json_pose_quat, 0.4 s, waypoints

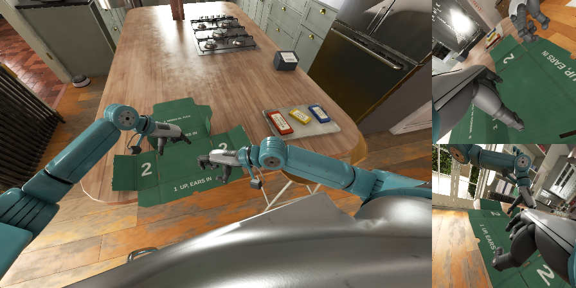R 317 -69 982, -7 46 -89, 73 63 27, 28, tips 16 17 107, 16 76 108, 6 44 75. L 467 22 977, -1 1 -100, -16 99 1, 69, tips 15 11 123, 16 -104 124, 6 -43 75. Base. Head -18 55. Camera 102 -23 1474, 55 -18 -82, -31 -95 0
{"right": {"position": [0.317, -0.069, 0.982], "rotation": [0.124, -0.379, -0.894, -0.205], "gripper": 0.028, "thumb": [0.016, 0.017, 0.107], "index": [0.016, 0.076, 0.108], "middle": [0.006, 0.044, 0.075]}, "left": {"position": [0.467, 0.022, 0.977], "rotation": [0.005, 0.082, -0.997, -0.006], "gripper": 0.069, "thumb": [0.015, 0.011, 0.123], "index": [0.016, -0.104, 0.124], "middle": [0.006, -0.043, 0.075]}, "base": [0.000, 0.000, 0.000], "head": [-0.316, 0.959]}

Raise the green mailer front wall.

{"right": {"position": [0.298, -0.046, 0.937], "rotation": [0.152, -0.449, -0.846, -0.242], "thumb": [0.015, 0.017, 0.107], "index": [0.016, 0.077, 0.108]}, "left": {"position": [0.467, 0.016, 0.958], "rotation": [0.001, 0.082, -0.997, -0.007], "index": [0.016, -0.104, 0.125]}}
